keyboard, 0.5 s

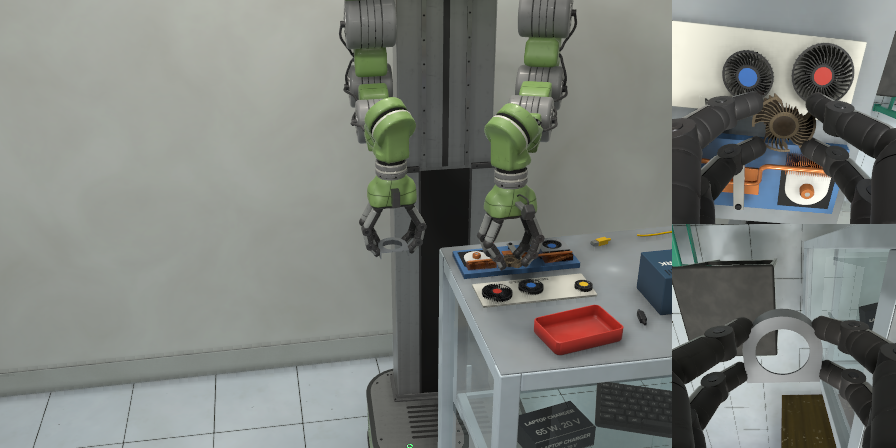R 76 763 1451, 0 100 0, 99 0 11, 38, tips 19 -28 146, 18 26 146, -18 32 146, -18 -34 146. L 295 771 1390, 2 100 -7, -98 1 -19, 29, tips 19 22 146, 18 -22 146, -18 -21 146, -18 21 146. Base. Camera 836, -2 44 90, 100 5 0

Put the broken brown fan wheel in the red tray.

R> x15 L> d50 f2 s104 k5 q5 l1 x15 thumb -1 -1 -1 index 0 1 -1 middle 0 1 0 ring 0 -2 -1
